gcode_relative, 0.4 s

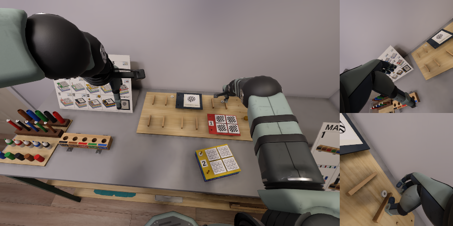R 664 -450 843, 1 -14 -99, 96 -28 5, 19, tips 14 18 90, 14 62 92, 6 36 62, -8 34 55. L 475 61 1153, 0 0 -100, -100 0 0, 81, tips 13 10 103, 18 -89 104, 3 -89 105, -11 -90 102. Base. Camera 130 -17 1457, 62 -13 -77, -21 -98 0

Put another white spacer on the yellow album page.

T1 G91 G1 X1.1 Y0.7 Z-31.5 A-0.4 B0.2 C-0.1 S18.4
